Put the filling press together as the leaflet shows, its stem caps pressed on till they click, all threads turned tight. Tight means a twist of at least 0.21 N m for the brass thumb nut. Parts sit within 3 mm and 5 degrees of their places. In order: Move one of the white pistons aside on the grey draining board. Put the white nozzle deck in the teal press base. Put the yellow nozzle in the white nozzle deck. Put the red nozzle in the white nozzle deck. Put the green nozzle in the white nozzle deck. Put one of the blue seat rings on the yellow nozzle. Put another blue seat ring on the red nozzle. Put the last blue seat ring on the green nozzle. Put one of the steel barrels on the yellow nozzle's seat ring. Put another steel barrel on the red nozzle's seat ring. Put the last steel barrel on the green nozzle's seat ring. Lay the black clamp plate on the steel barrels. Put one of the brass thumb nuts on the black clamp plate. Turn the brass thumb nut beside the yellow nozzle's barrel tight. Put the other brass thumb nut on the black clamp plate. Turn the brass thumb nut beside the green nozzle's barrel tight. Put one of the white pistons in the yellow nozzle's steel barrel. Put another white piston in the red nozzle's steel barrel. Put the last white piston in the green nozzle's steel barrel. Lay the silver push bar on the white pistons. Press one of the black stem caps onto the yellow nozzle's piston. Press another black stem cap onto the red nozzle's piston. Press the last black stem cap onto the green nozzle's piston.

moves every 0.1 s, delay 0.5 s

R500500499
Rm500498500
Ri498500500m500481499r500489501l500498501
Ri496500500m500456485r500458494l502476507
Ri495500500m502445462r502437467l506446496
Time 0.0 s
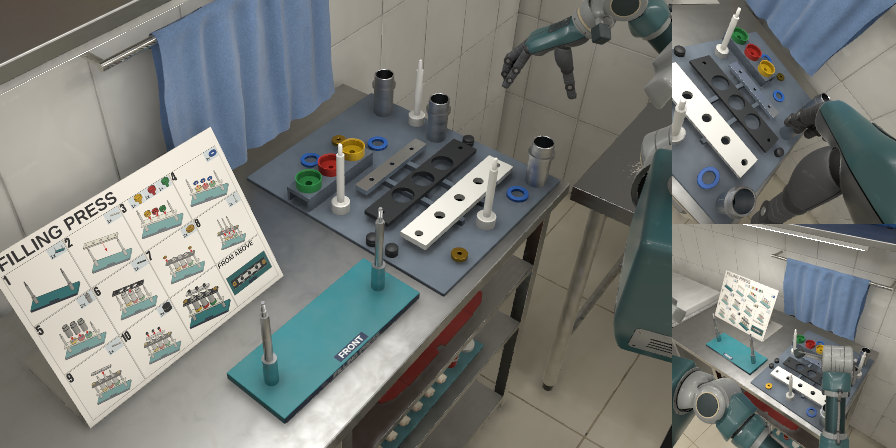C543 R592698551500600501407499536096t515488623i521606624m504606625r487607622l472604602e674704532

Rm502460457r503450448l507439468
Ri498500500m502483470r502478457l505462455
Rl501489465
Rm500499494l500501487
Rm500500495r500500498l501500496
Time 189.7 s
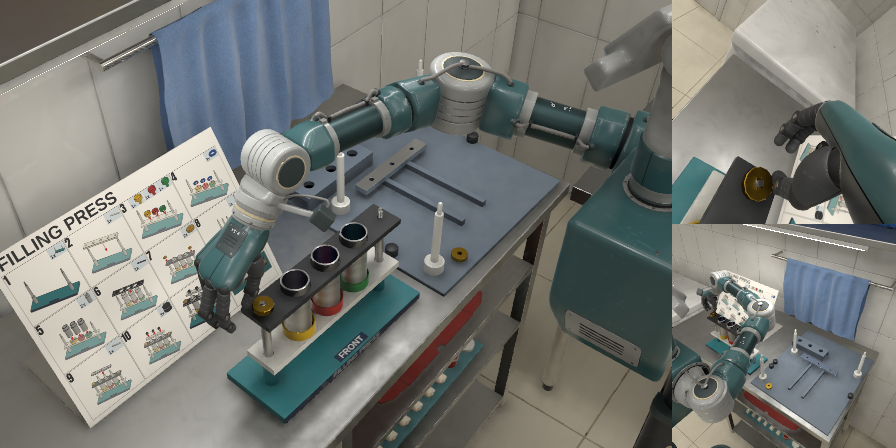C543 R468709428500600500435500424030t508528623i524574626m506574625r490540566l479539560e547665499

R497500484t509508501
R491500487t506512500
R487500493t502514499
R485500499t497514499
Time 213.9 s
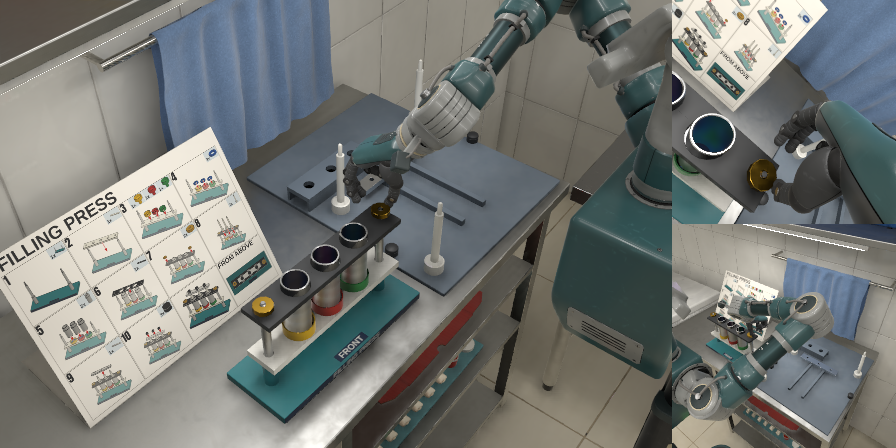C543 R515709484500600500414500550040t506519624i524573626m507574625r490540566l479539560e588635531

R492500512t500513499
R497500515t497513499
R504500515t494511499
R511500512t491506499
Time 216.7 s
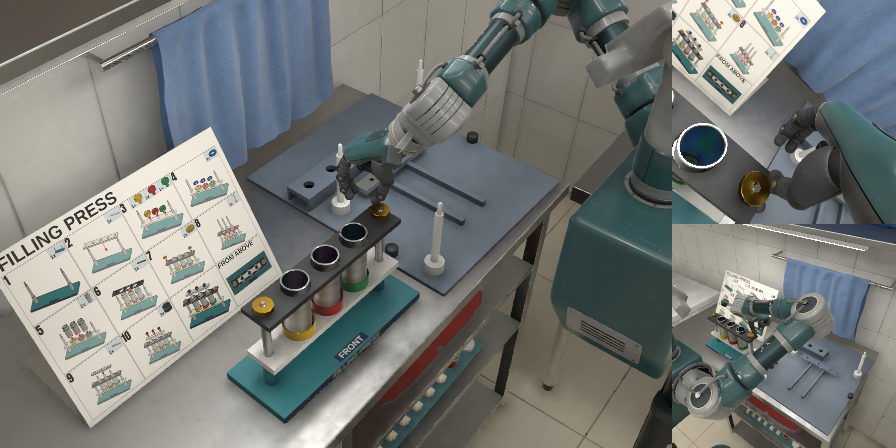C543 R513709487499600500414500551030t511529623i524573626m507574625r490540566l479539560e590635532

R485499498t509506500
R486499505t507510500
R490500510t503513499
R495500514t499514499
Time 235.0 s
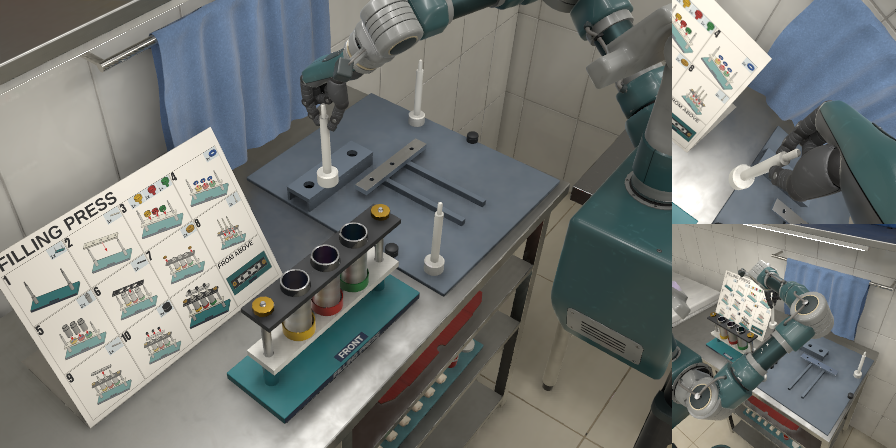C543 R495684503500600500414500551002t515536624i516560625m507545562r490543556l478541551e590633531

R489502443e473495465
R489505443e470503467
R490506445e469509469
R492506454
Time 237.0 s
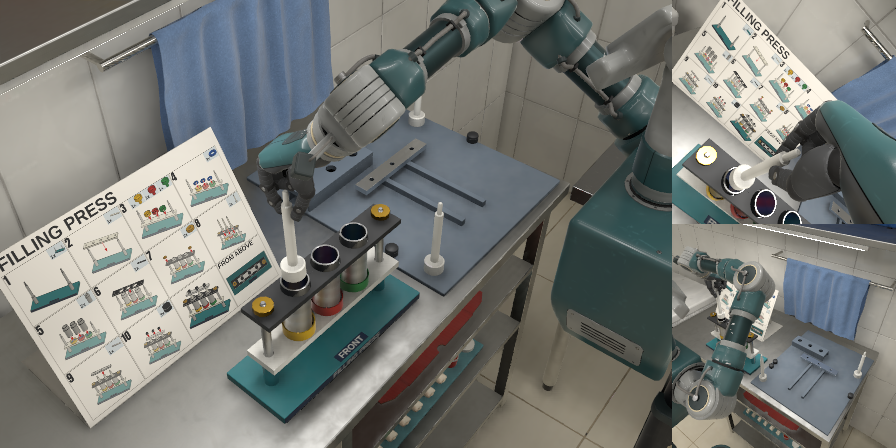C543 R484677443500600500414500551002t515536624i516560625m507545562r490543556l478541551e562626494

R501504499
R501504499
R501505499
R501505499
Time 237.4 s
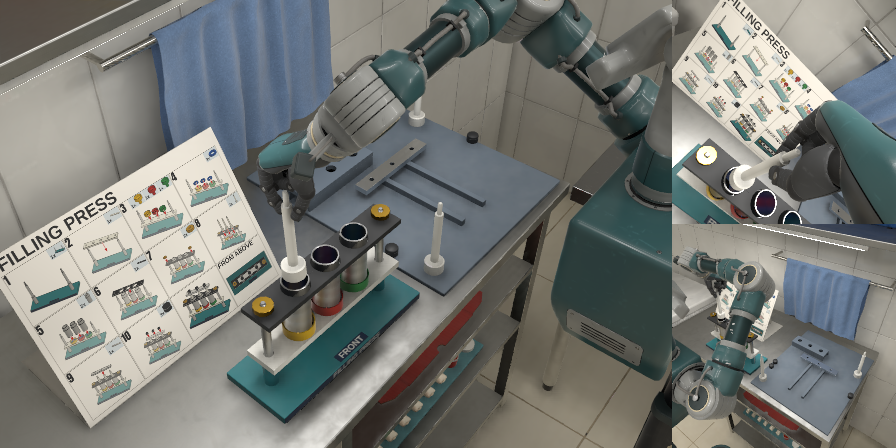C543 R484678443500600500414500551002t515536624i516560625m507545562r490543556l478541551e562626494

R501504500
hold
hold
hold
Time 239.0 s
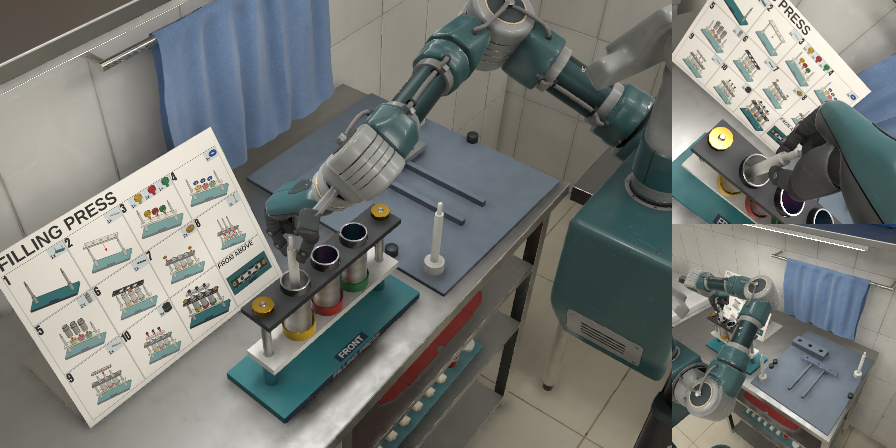C543 R485698443500600500414500551002t515536624i516560625m507545562r490543556l478541551e555641499

Rt500499500i500501500
Rt500498500i500502500
Rt500498500i500502500
Rt500493500i500506500m500500502r500499501l500499501
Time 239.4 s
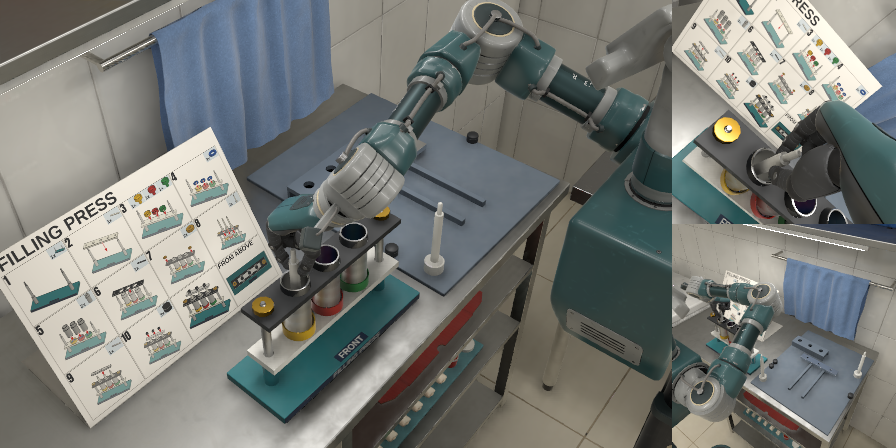C543 R485704443499600500413499550002t515536624i516560625m507545562r490543556l478541551e553646501

Ri499504500m500497504r500497503l501498503
Rm500499506r500498506l501498505
Rm500500506
Rm500500503
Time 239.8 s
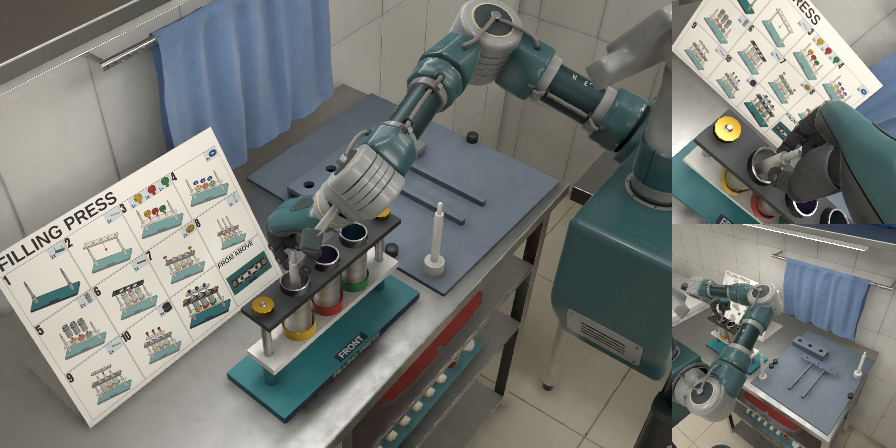C543 R485704443500600500413499550006t515533624i516563625m507545562r490543556l478541551e553646501

Rm500500505r500500502l500500502
Rm500499504r500500502
Rr500500502l500500502
Rm499500502r500500502
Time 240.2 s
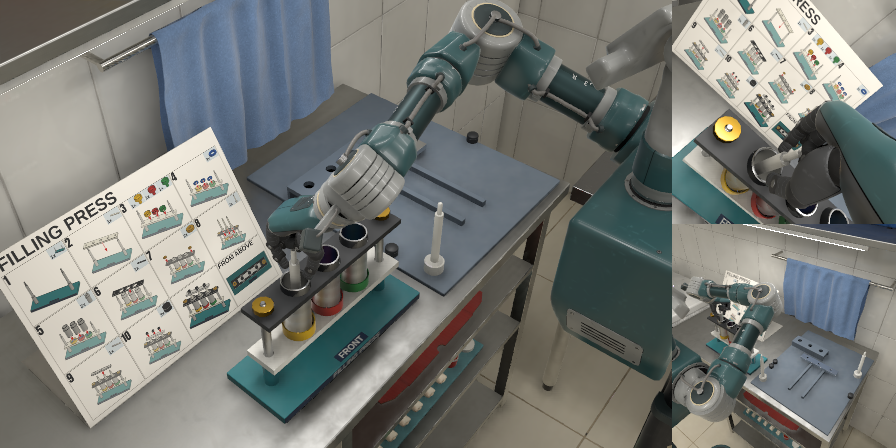C543 R486704443500600500413499550013t515527624i515567625m507544567r490540561l479539555e553646501

R501498499r500500502l501500502
R501489499
R501478499r500500501
R501471499
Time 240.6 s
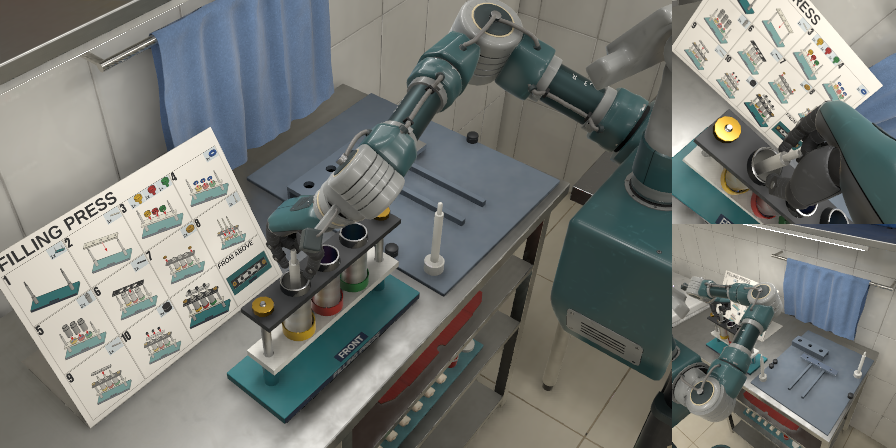C543 R486704443500600500413499550013t515527624i515567625m507543572r490540563l478539557e553646501

R503471501500501500500
R510479506500503500500
R519489513499507500500
R530496521499511500500e516491518
R539501526500515499500t500499500i500501500e519490521
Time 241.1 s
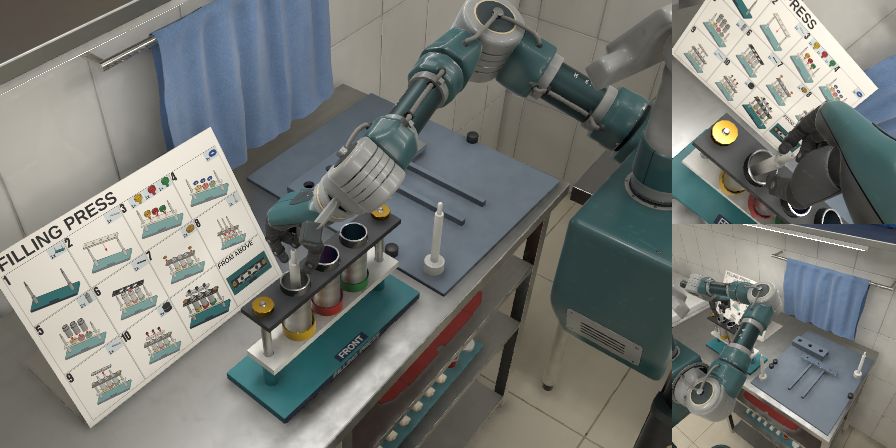C543 R486698443499600500413499550013t515527624i515567625m506543574r490540566l479539559e554643500

R542502527500518499500
R540503526500519500500
R536505525501519500500e520485512
R534507525501520499500e520482508
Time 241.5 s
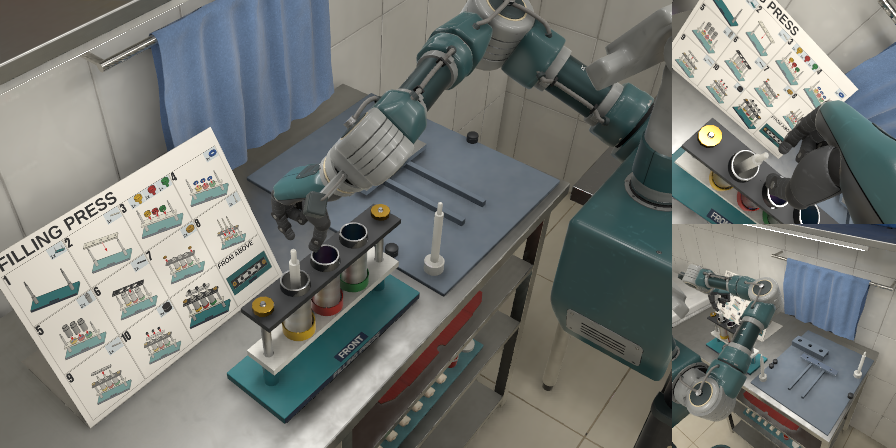C543 R489691446499600500416499554013t515527624i515567625m506543574r490540566l479539559e557640503

R531510525500520499500e517490510
R527514525500519499500e515493510
R525518527500519499500e516490507
R525519527500520499500e514495509
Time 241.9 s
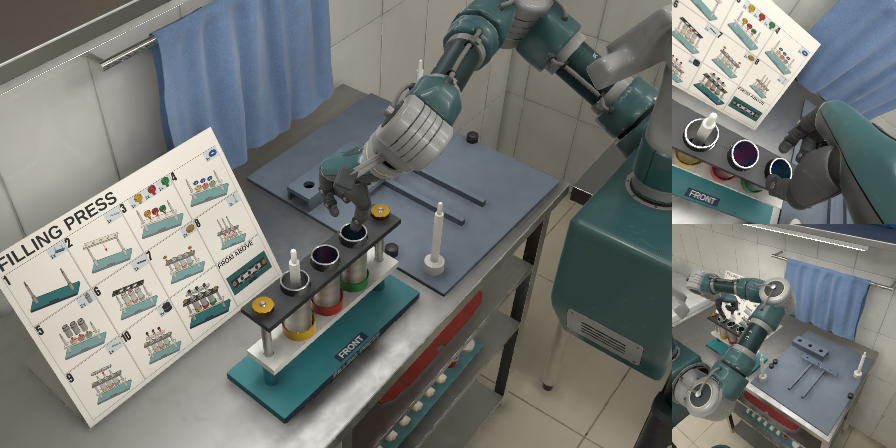C543 R505692458499600500431500573015t515526624i515568625m506543574r490540566l479539559e564637512

R527519527500520500500e513503514
R529519529500519500500e516499513
R534517530500518499500e523492511
R537513528500516499500e526494513
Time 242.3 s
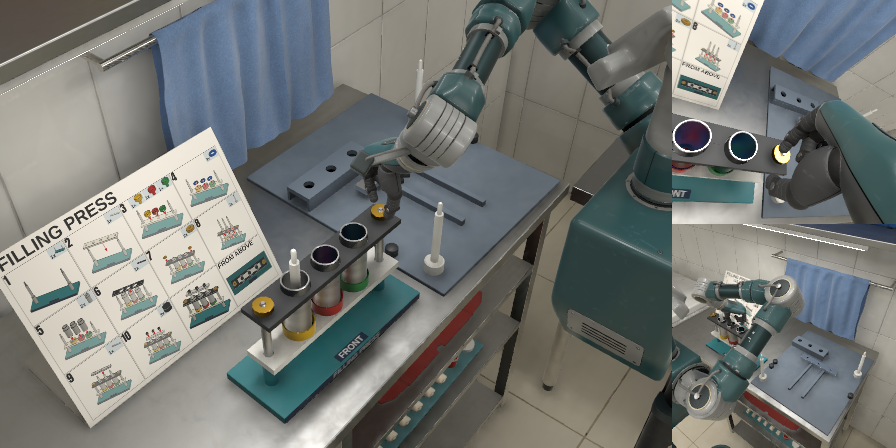C543 R518696469499600500454500589015t515526624i515568625m506543574r490540566l479539559e572632516

R532508521501512500500
R524504514501508500500
R512501507
R504500501500501499500
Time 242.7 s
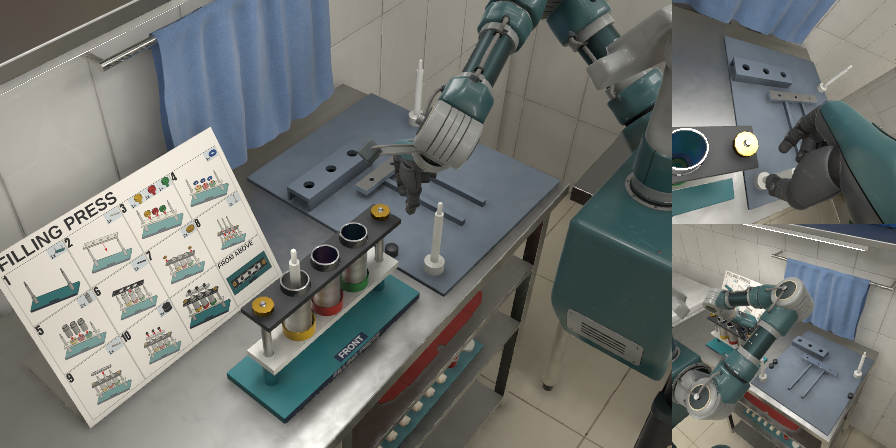C543 R529704482499600500481500598015t515526624i515568625m506543574r490540566l479539559e579630521

hold
hold
hold
hold
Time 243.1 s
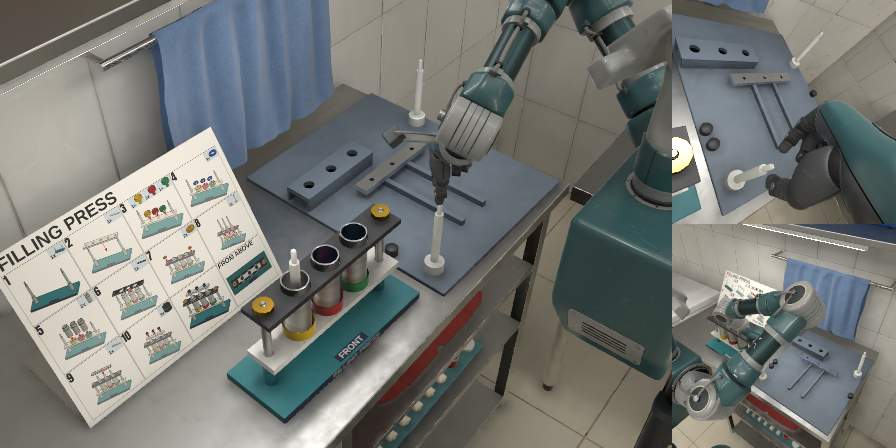C543 R542708492499600500499500600015t515526624i515568625m506543574r490540566l479539559e588629526

hold
R499500498
hold
hold
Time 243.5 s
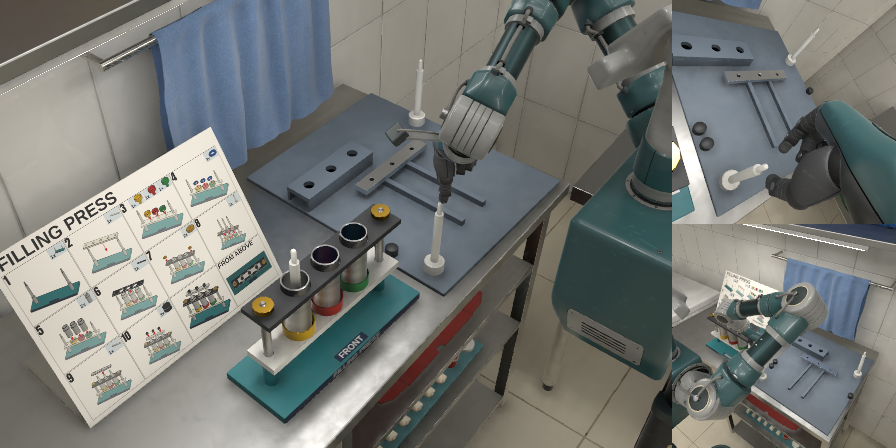C543 R543709492500600500500500600015t515526624i515568625m506543574r490540566l479539559e589629527

hold
R501507500
R501515500
R501521500
R500523499
R500524499
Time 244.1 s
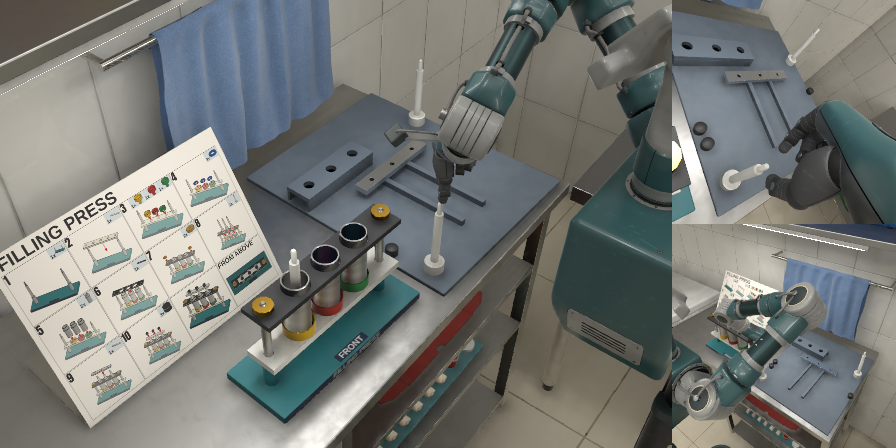C543 R543709492500600500500500600015t515526624i515568625m506543574r490540566l479539559e589629527

R500523499t500503500i500497500
R501520499t500505500i500495500
R501516499t500505500i500495500
R500509499t500505500i500495500
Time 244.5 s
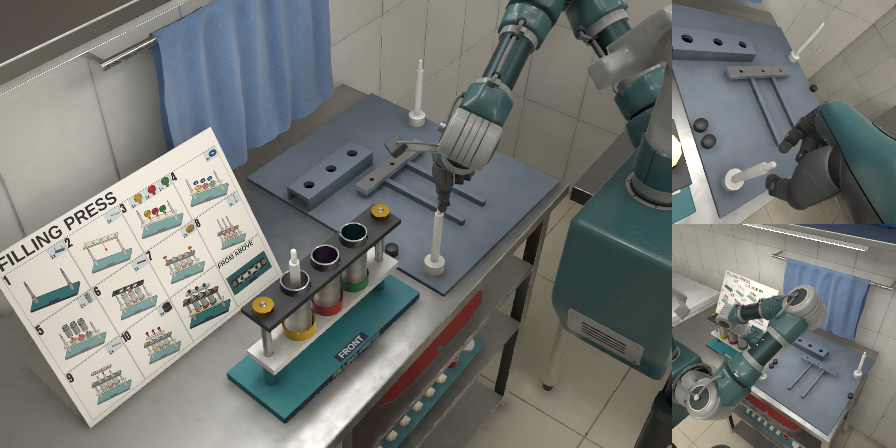C543 R543715493500600500500500600015t515526624i515568625m506543574r490540566l479539559e587632527

Rt500504500i500495500
Rt500504500i500495500
Rt500504500i501494500
Rt500502499i500497499
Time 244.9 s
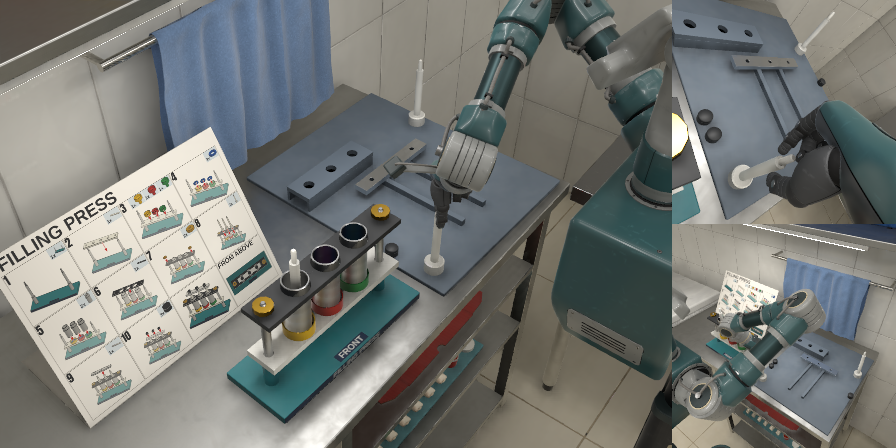C543 R543724493500600500500500600010t515529624i515565625m506543574r490540566l479539559e582637528

Rt501507498i501493498m500500499r500500498l500500499
Rt501511496i501490496m500500497r500500497l500500497
Rl501500497
Rt501512497i502489497m500500497r500500497
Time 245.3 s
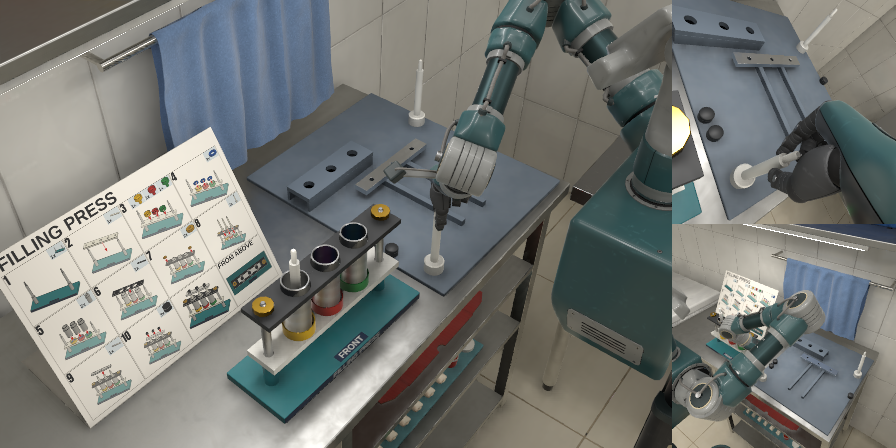C543 R543726493500600500500500600003t515533625i515560626m506543574r490540566l479539559e581639528

Ri502489497m500500497r500500497l501501497
R500498498m500500497
R500487498i502488496m500500497r500500497l500500498
R500474499t502512496m500500497r500501497l500500498e512484498
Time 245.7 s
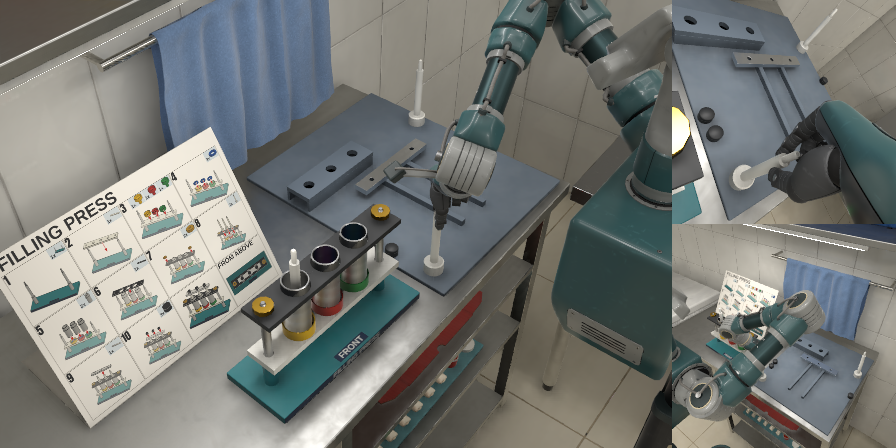C543 R543726493500600500500500600002t515534624i516559625m506543572r490540563l479539557e581639528

R499460501500498500500m500500497l500500498e522477499
R496451503500496500500e528476500
R491447507500494500500m500500497r500501498l500501499e530480501
R485447510500492500500e527484501
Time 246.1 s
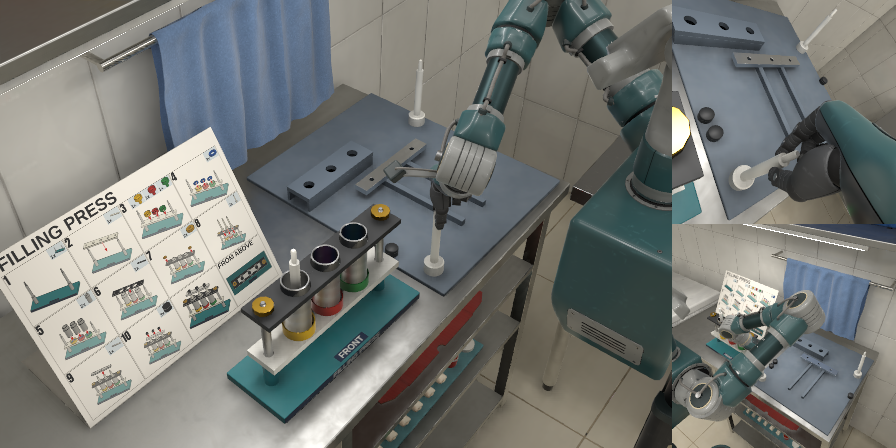C543 R543725493500600500500500600002t515534625i516559626m506544569r490540560l479540554e581638528

R478449509500491500500e519487498
R473451505500490500500m500501499r500501499l500501499e509489495
R468455496501489500500e498489490
R465459487501489500500e488489485
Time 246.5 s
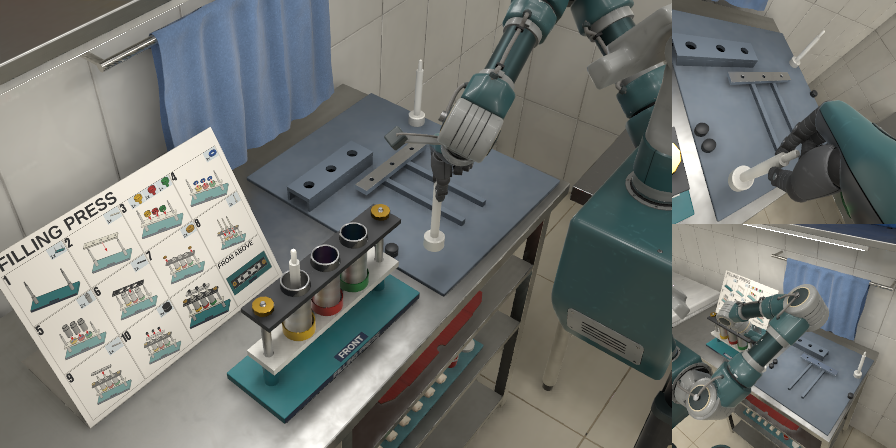C543 R542708494500600500496500600002t515535624i516559626m506544565r490541558l479540552e589630528

R463465477501489500500e480490480
R462471470500488501500e475492477
R462480464500488501500e471495475
R462489460500489501500e467498473
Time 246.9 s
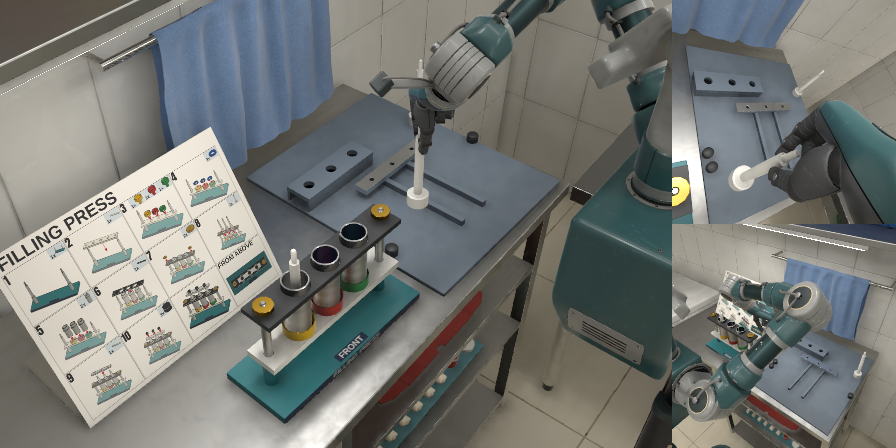C543 R530685497500600500481500598002t515535624i516559626m506545563r490542556l478541551e597623526

R464499456500490501500e465501471
R467506454500491501500e466503469
R473509452500493501500e468504468
R478510454500494501500e471505469
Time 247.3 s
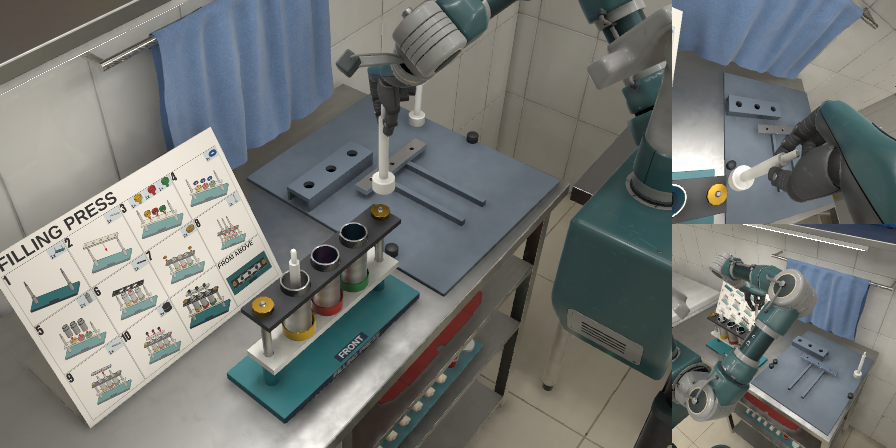C543 R514673486501600500465500594002t515535624i516559626m506545563r490542556l478542551e587619516

R484509462e478505473
R490507473
R496503485
R500501495500500500500
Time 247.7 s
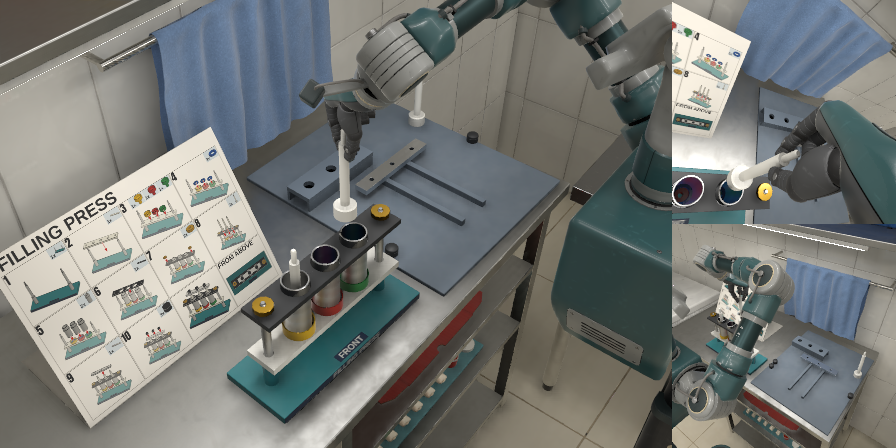C543 R501674467500600500453500588002t515535624i516559626m506545563r490542556l478542551e572620503

hold
hold
hold
R501499499
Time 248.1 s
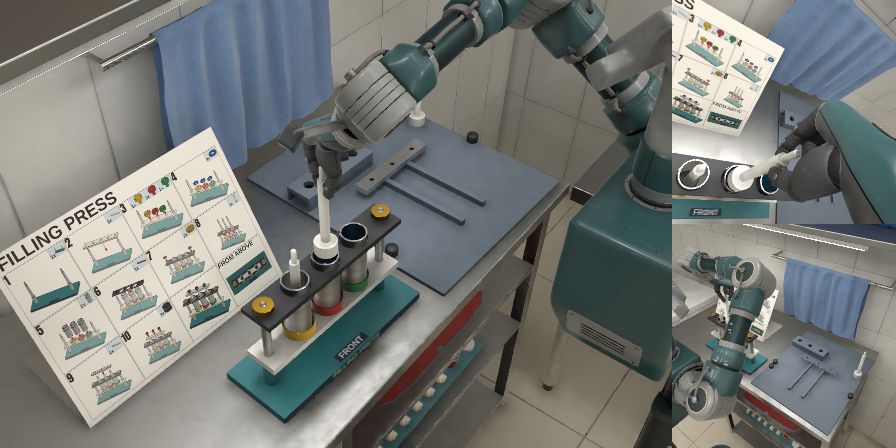C543 R496677455500600500450500587002t515535624i516559626m506545563r490542556l478542551e566621494

hold
R502498500
hold
R501499499
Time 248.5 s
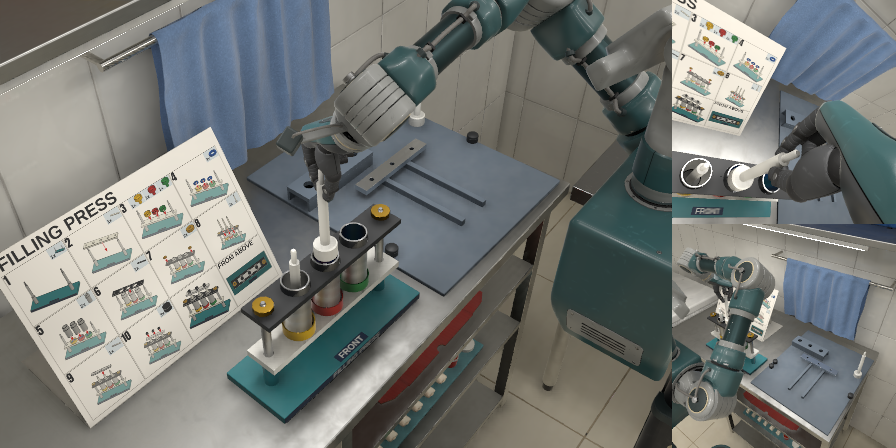C543 R496677455500600500450500587002t515535624i516559626m506545563r490542556l478542551e566621493

hold
hold
R501501500
R500502501
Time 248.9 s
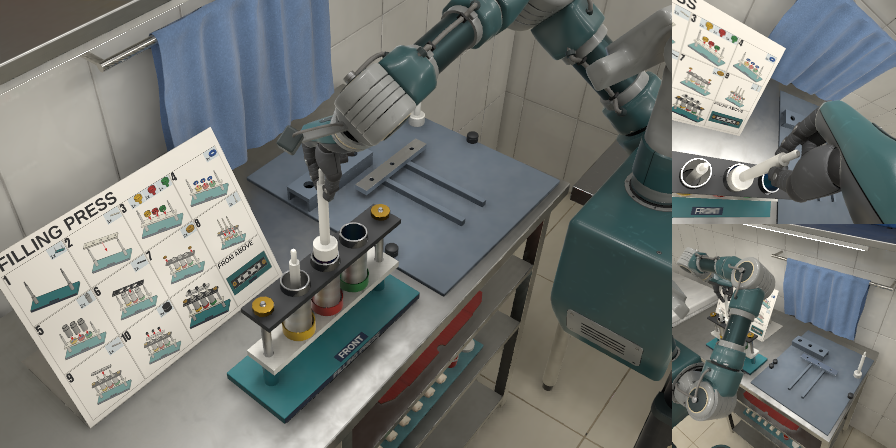C543 R496677455500600500450500587002t515535624i516559626m506545563r490542556l478542551e566621494

R500503502
R500503502
R500502502
R499502502
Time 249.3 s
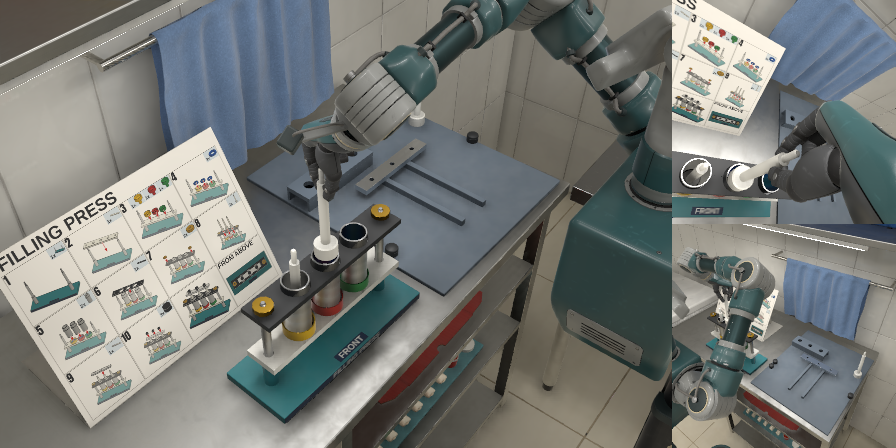C543 R496677455500600500450500587002t515535624i516559626m506545563r490542556l478542551e566621493

R499503501
R500504500
R501505499
R501506499e496506504
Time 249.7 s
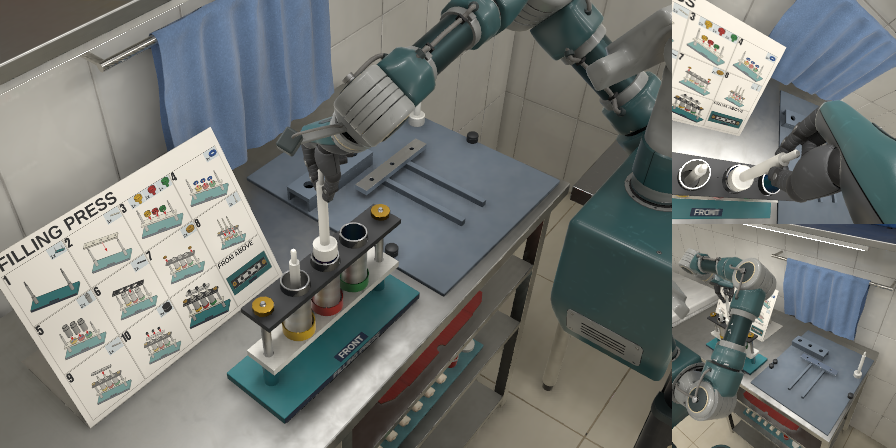C543 R496678456500600500450500587002t515535624i516559626m506545563r490542556l478542551e566622494

R501504499e496507505
R501502499
hold
hold
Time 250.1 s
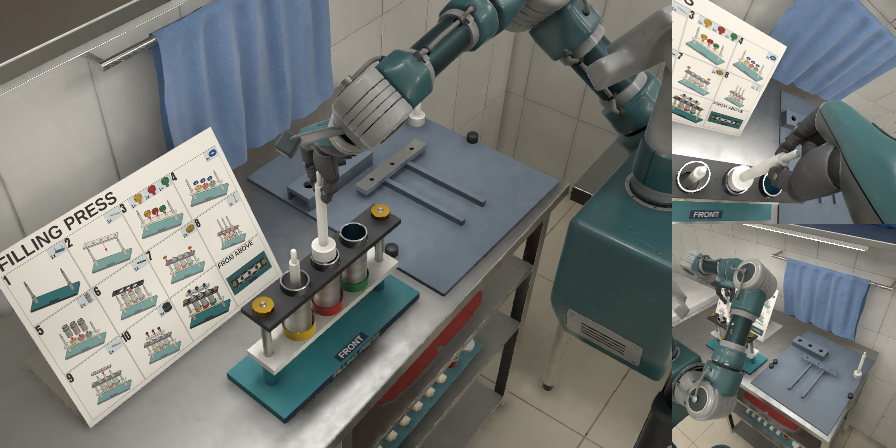C543 R495680457500600500450500587002t515535624i516559626m506545563r490542556l478542551e565622495

R501509499
R501519499e492514507
R502528499e488523510
R502532499e488523509
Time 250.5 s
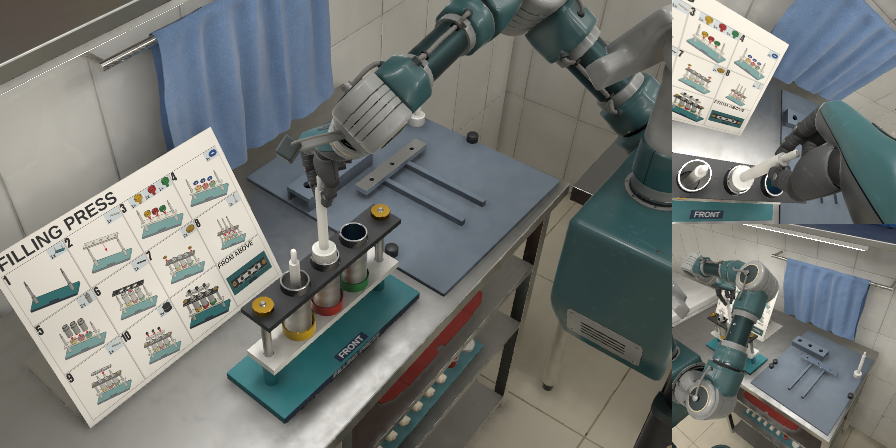C543 R495681456500600500450500587002t515535624i516559626m506545563r490542556l478542551e564624496

R502533498t503511497r499501500e487527509
R502531498e488526508
R502525498e491519505
R502517499
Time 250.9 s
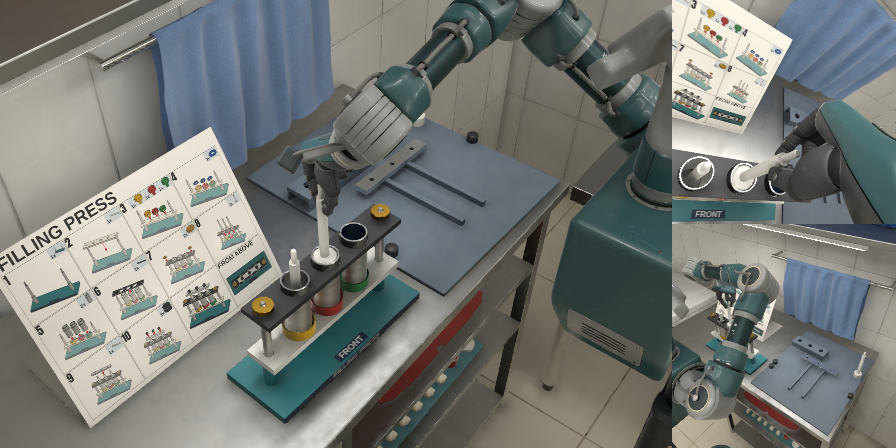C543 R496688456500600500450500587002t515535624i516559626m506545563r490542556l478542551e561629498

R502511499
R501507499t501509497i501491497e497511504
R501504499t500503499i500497499
Rt500499500i500501500
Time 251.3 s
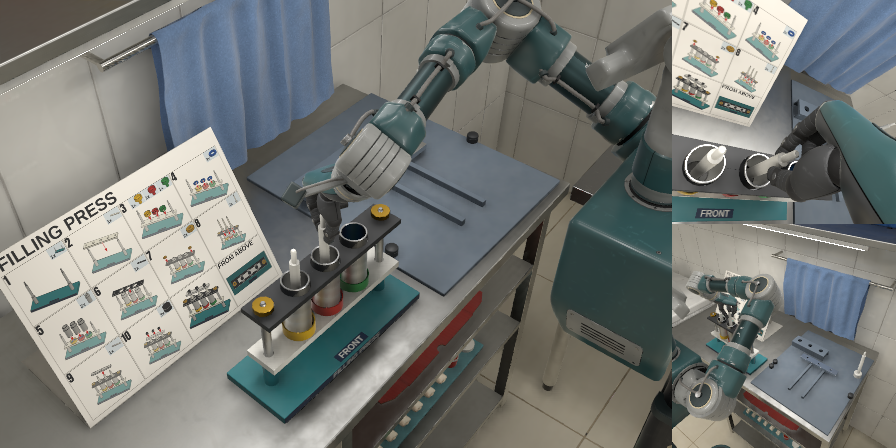C543 R496700456500600500450500587003t517534625i516559626m506545563r490543556l478542551e557637501

Rt500499500i500501500
Rt500498500i500502500
Rt500498500i500502500
Rt500495500i499506500m500500502r500499501l500499501
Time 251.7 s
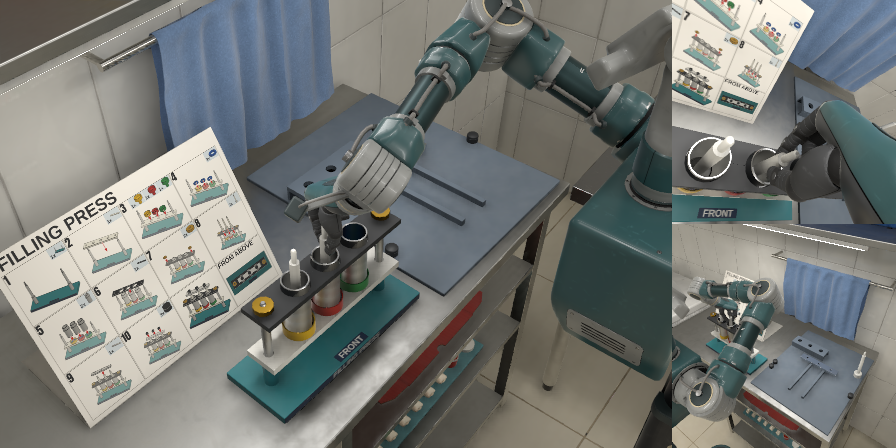C543 R496704456500600500450500587003t517534625i516559626m506545563r489543556l478542551e555642502

Rt499494500i499507500m500500504r500500503
Rt499496500i499505500m500499504r500498506l501498505
Rm500497505r500499503l501499504
Rm500499505r501497504l501498504
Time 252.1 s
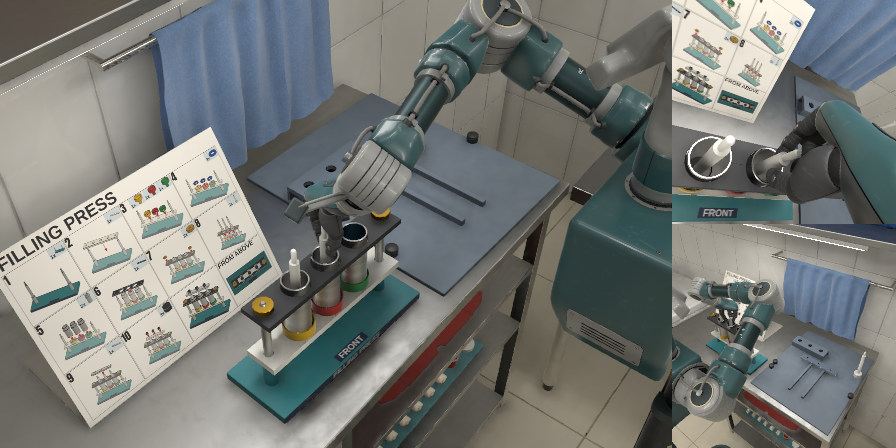C543 R496705456500600500450500587007t516531625i516561626m506545563r489543556l478542551e555642502

Rm500500503r501498503l500500504
Rm500500502r500499503
Rm500500502l501500502
Rm500500502r500500502l501500501
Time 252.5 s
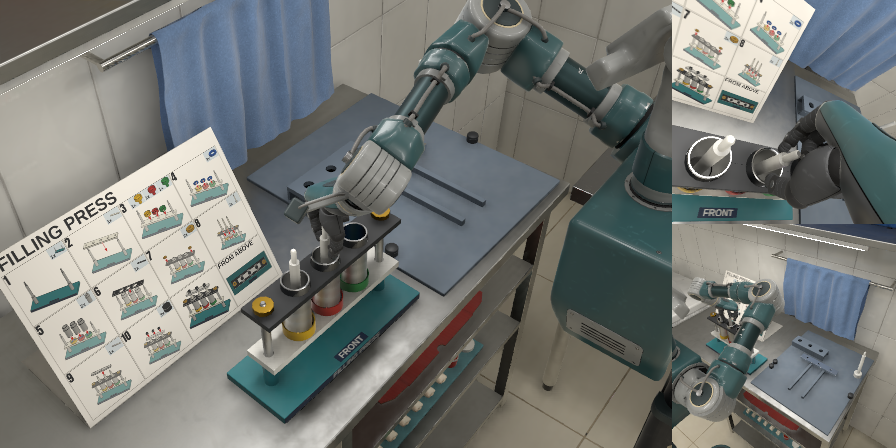C543 R496705456500600500450500587014t516526625i515568626m506544567r490541560l478540554e555642502

Rm500500502r500501502
Rm500501502
R500497499
R500488499
R501477499
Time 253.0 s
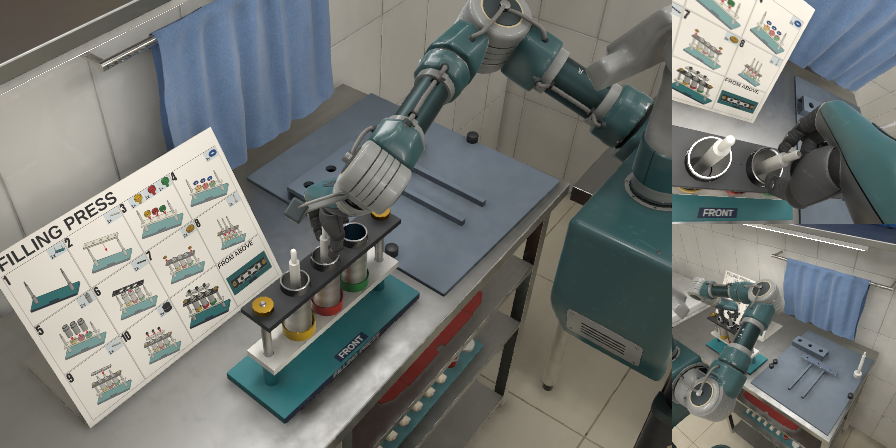C543 R496705456500600500450500587014t516526625i515568626m506542572r490540564l479539559e555642502

R502471500
R503472502
R507480511
R512490523500499500500e517492520
R518497537e529486528
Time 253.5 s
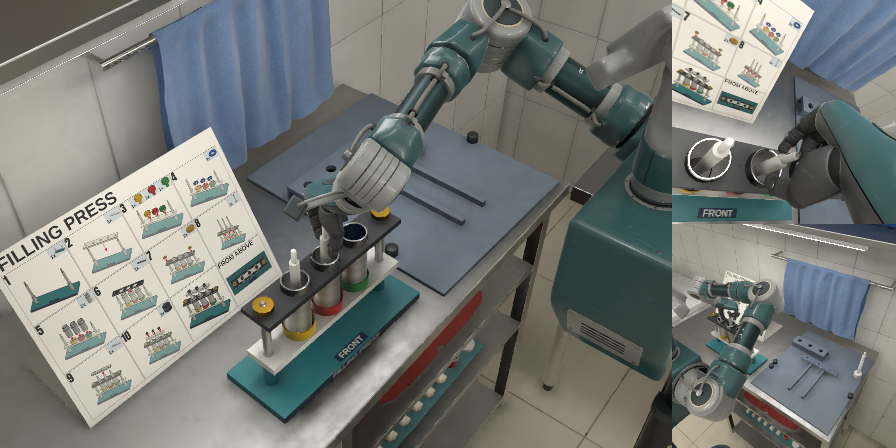C543 R496701456500600500450500587015t516526625i515568626m506543574r490540566l479539559e556640502

R522500547500498500500e536488535
R524502551500497500500e539498541
R523504553500496499500t500499500e539506542
R520505554500496499500e541510539
